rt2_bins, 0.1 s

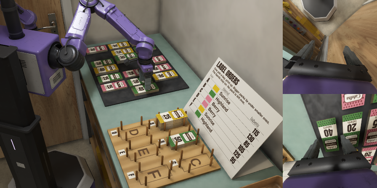R 249 -534 914, -1 0 -100, 79 61 -1, 69. L 310 130 935, 0 0 -100, 26 97 0, 94. Base. Camera -955 -916 1831, 75 25 -62, 32 -95 0

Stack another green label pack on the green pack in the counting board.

0 128 128 123 128 128 128 68 128 128 128 128 128 128 0 128 128 128
